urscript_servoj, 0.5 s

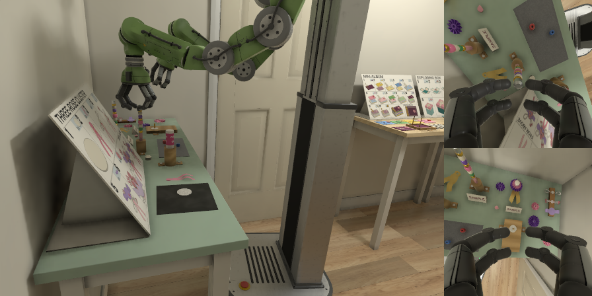R joints 8 -13 41 96 42 -123 102, 531 -261 215, 42 -6 -91, 34 -91 22, 22, tips 18 -19 131, 18 19 131, -18 19 131, -18 -19 130. L joints -21 20 28 60 126 139 130, 557 19 162, 0 1 -100, -95 31 0, 20, tips 18 18 131, 18 -18 130, -18 -17 130, -18 17 130. Torso joints 791. Base. Camera 336 1015 378, -8 -94 -33, -100 7 4
servoj([0.1348, -0.2216, 0.7177, 1.6723, 0.7382, -2.1493, 1.7800]) # right
rq_move(210) # right
set_thumb([0.018, -0.019, 0.131]) # right
set_index([0.018, 0.019, 0.131]) # right
set_middle([-0.018, 0.019, 0.131]) # right
set_ring([-0.018, -0.019, 0.130]) # right
servoj([-0.3630, 0.3502, 0.4848, 1.0545, 2.2065, 2.4237, 2.2618]) # left
rq_move(214) # left
set_thumb([0.018, 0.018, 0.131]) # left
set_index([0.018, -0.018, 0.130]) # left
set_middle([-0.018, -0.017, 0.130]) # left
set_ring([-0.018, 0.017, 0.130]) # left
set_torso([0.791])
set_base([0.000, 0.000, 0.0000])

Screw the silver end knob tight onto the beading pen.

set_ring([-0.018, -0.018, 0.130]) # right
servoj([-0.3670, 0.3477, 0.4263, 1.1448, 2.1616, 2.4875, 2.7657]) # left
rq_move(213) # left
